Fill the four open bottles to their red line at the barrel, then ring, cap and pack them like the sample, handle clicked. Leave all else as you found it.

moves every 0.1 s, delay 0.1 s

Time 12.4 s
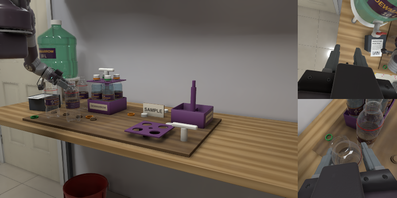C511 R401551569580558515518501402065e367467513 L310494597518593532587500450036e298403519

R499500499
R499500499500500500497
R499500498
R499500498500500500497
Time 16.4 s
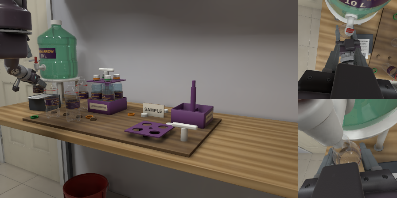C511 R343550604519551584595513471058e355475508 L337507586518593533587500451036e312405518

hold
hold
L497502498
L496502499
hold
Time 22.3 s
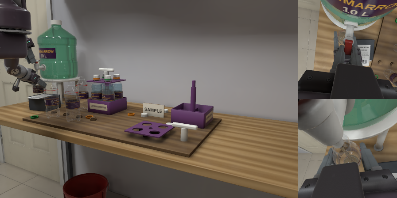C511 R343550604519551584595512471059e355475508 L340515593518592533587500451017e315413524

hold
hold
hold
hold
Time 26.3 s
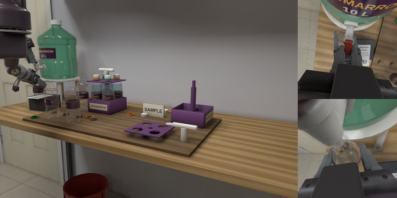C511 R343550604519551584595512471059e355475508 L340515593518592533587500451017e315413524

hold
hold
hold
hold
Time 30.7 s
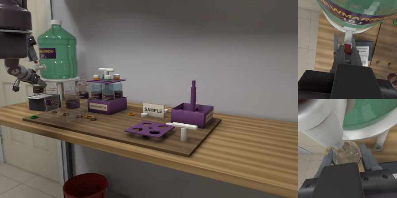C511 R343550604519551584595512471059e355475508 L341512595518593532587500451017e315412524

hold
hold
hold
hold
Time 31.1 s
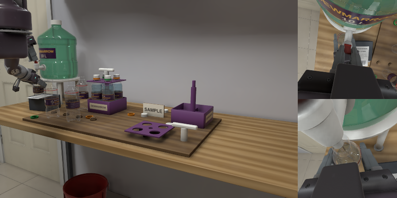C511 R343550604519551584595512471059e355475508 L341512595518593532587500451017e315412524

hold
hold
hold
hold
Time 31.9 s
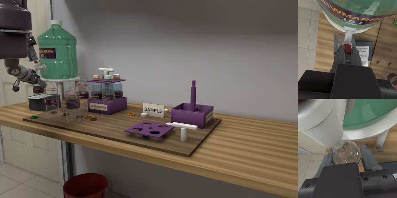C511 R343550604519551584595512471059e355475508 L341512595518593532587500451017e315412524

hold
hold
hold
hold
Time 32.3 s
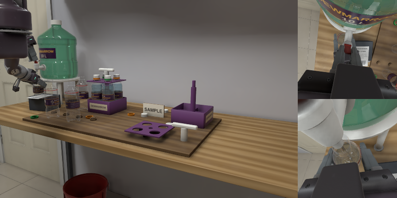C511 R343550604519551584595512471059e355475508 L341512595518593532587500451017e315412524

hold
hold
hold
hold
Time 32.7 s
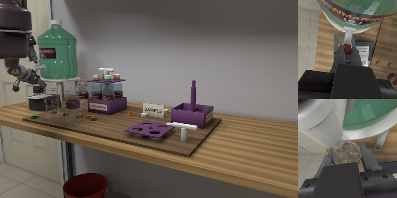C511 R343550604519551584595512471059e355475508 L341512595518593532587500451017e315412524

hold
hold
hold
hold
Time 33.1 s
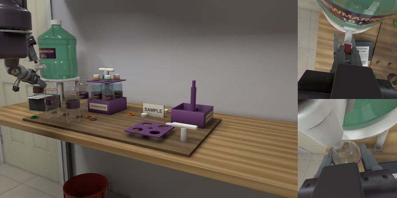C511 R343550604519551584595512471059e355475508 L341512595518593532587500451017e315412524

hold
hold
hold
hold
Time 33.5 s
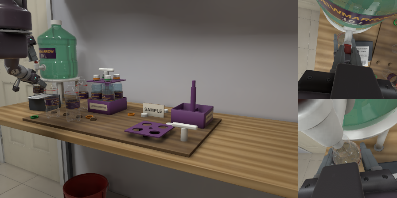C511 R343550604519551584595512471059e355475508 L341512595518593532587500451017e315412524

L500495503
L503493507
L505494510
L504497509
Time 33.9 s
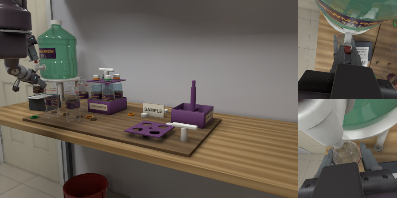C511 R343550604519551584595512471059e355475508 L343510598518593532587501451017e316413525

L503498506
hold
L501500503
hold
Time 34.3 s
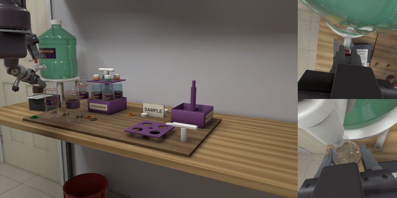C511 R342550603519551584595512471059e355475508 L343510599518593532587500451017e316414526

hold
hold
hold
R489498489 L500501501501500499513
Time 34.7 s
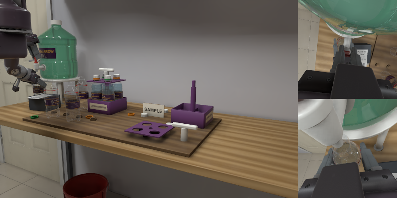C511 R343550604519551584595512471059e355475508 L344509600518593532587501451017e316414526

R479495480 L500501502
R476489476500501500497
R478482476500502500500
R486469476500504500500 L497500494
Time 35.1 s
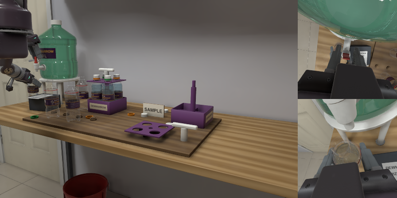C511 R335547596519551584595513471058e349468504 L344510601518593533587500451030e316415526

R498460476499506500500 L497501493
R518462470498508500497 L497501495
R536470464498510499500
R549479462498511499500 L499501498500500499500
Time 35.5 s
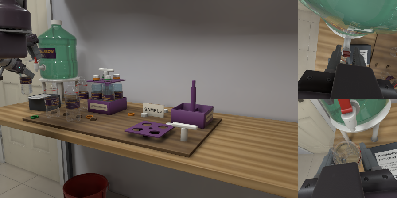C511 R338531584526552581592512463058e349446498 L343510599519593533587500451030e316414525

R555487461498511499497e524470490
R557493461498511499497
R558496462498511499497
R559497463499511499497
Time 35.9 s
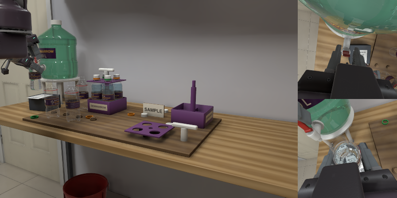C511 R362525568537554575586511449058e358433492 L344510599519592533587500451030e316414525

R559498463499511499497
R559498462498511498497
R559498461498510498497
R559498461499510499497
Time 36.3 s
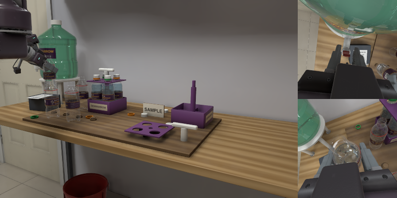C511 R387524552548555568578509438058e369426489 L344510599519592533587500451030e316414525

R558497461499510499497
R558497461499510499497
R557497462499509499497
R557497462498509498497e540494492
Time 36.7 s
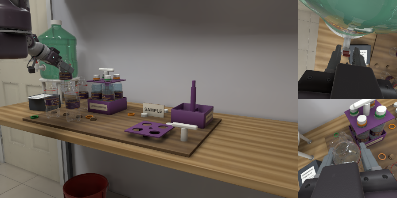C511 R413522536556556561569508428058e383422485 L344510599519592533587500451030e316414526

R558497461498509498497e542496489
R558497460499509499497e543498488
R558498461499510499497e544499488
R559503462498510498497e545504490
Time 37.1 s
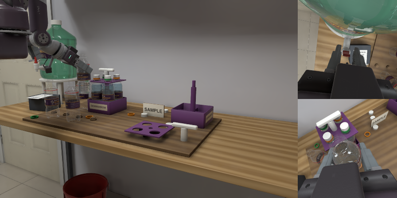C511 R438521520564557552560506420058e399420478 L344509599519592533587500451030e316414526

R558508464498511498497e544510490 Le504507503
R558514467498512499497
R558520471498513499497
R555528476498514499497
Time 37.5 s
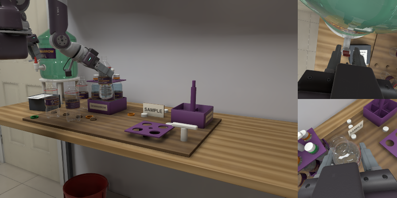C511 R464526506571557540547504412058e417426474 L344510599519592533587500451030e316414525

R550534481498514499497
R538535486498512499497
R524531491498509500500
R511527494
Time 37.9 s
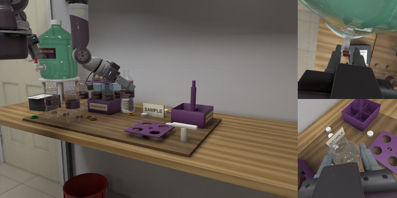C511 R484541500578557525530500405058e429441476 L344510599519592533587500451030e316414525

R502523496500502500500
R498516497
R497510498500500500497
R498504499500500501497
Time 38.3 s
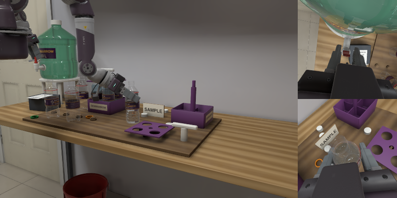C511 R487550499579557523527500404058e431448477 L344510599519592533587500451030e316414525

R498505498499500501522
hold
hold
hold
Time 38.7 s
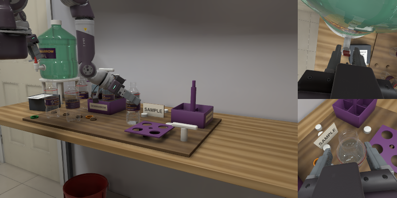C511 R487551499579557522528500404080e431449478 L344510599519592533587500451030e316414526

hold
hold
R498500499
hold
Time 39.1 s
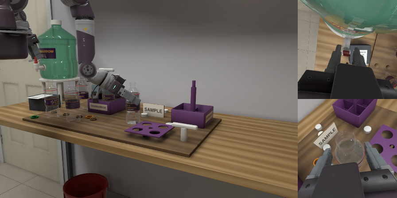C511 R486551499579558522528500404080e431449478 L344510599519592533587500451030e316414525

hold
R486489496
R473477492
R467470491
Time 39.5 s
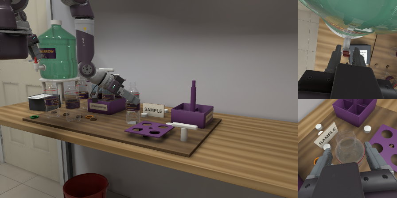C511 R483548498578558522528500404080e428443478 L344510599519592533587500451030e316414525

R467467491501501500500
R470458493501503500500
R470450496500505500500
R466448502500507500500
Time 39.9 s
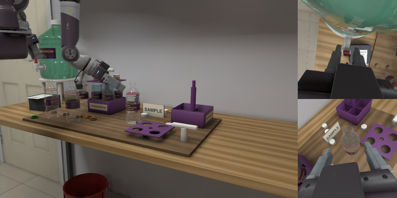C511 R469531495579558521525501403080e415425476 L344510599519592533587500451030e316414526

R461450509500507500500
R455457519500507499500e464464511 Le504506504
R451468528500508499500
R449481535500507500500
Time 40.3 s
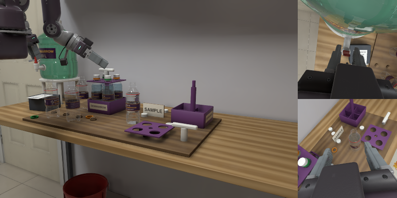C511 R452510501581557513515501401080e397408478 L344509599519592533587500451030e316414526

R448491540500506501500
R449500543500506501500
R450507544500507500500
R454515545500506500500
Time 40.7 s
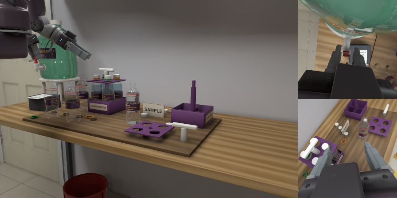C511 R431507519582557504505500400080e383411490 L344510599519592533587500451030e316414526

R457521546500506501500
R461527547500506501500
R465532546501505501500
R469537545501505501500
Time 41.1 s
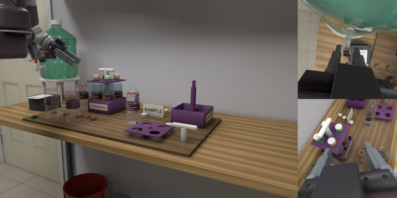C511 R413517540582557495494500400080e373429505 L344510599519592533587500451030e316414525

R473539542501505500500
R478535534501503500500
R484528525501502501500
R492516513
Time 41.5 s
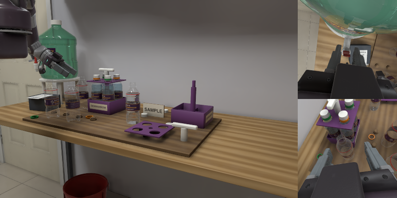C511 R403532556581557489487500401080e368452514 L344510600519592533587500451030e316414525

hold
R499501500501499500500
hold
hold
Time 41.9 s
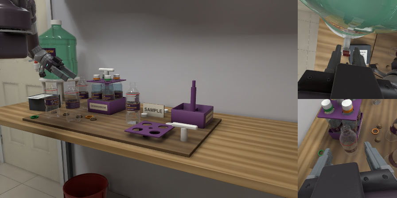C511 R402534559581557489486500401080e368455515 L344510599519592533587500451030e316414525

R509510497
R519519494500500500497
R523521493
R521519494500500500497
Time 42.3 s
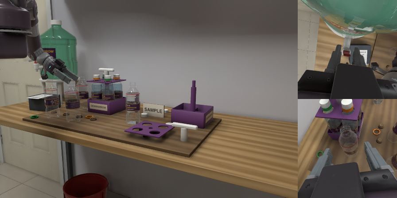C511 R407540558581557489486500401077e372458515 L344510599519592533587500451030e316414525

R519517495
R518516496500500500497
R517516496
R515513496501499500497
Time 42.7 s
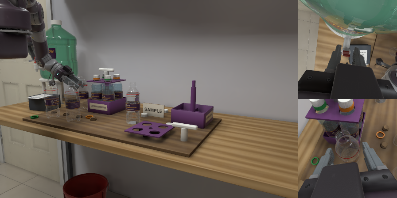C511 R416547556581558488486500401071e377462516 L344510599519592533587500451030e316414525

R509508497
R503503498500500500497
hold
R499500499500500500497
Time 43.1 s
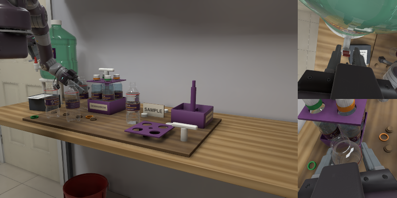C511 R420550555581558489486500401065e379464516 L344510599519592533587500451030e316414525

hold
R499500499500500500497
hold
R499500498501500499497
